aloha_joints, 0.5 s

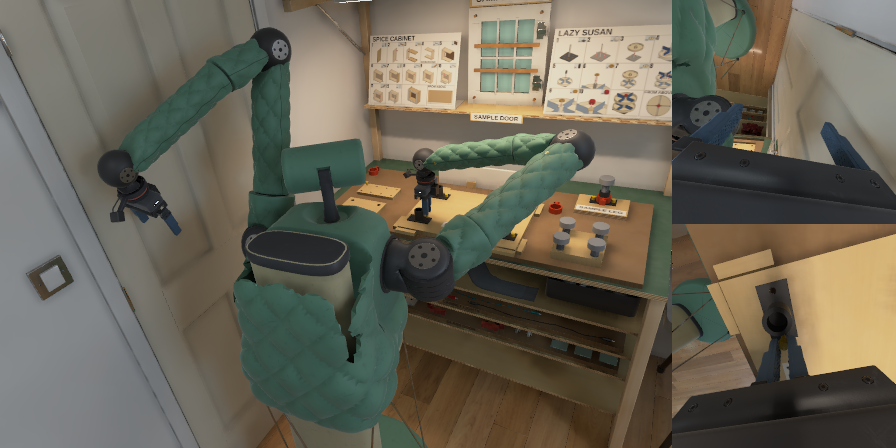R joints 112 36 -111 118 -78 75 -6, 650 -69 86, 0 0 -100, 99 -12 0, 12. L joints 157 -3 24 134 20 84 13, -120 424 427, 32 12 -94, 6 99 15, 110. Torso joints 574. Base. Camera -825 -530 991, 74 44 -51, 43 -89 -14
[2.746, -0.058, 0.419, 2.347, 0.350, 1.462, 0.222, 1.00, 1.947, 0.628, -1.941, 2.059, -1.370, 1.308, -0.101, 0.11, 0.574, 0.000, 0.000, 0.000]

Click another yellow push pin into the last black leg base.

[2.746, -0.058, 0.419, 2.347, 0.350, 1.462, 0.222, 1.00, 1.921, 0.625, -1.953, 2.061, -1.403, 1.290, -0.091, 0.00, 0.574, 0.000, 0.000, 0.000]
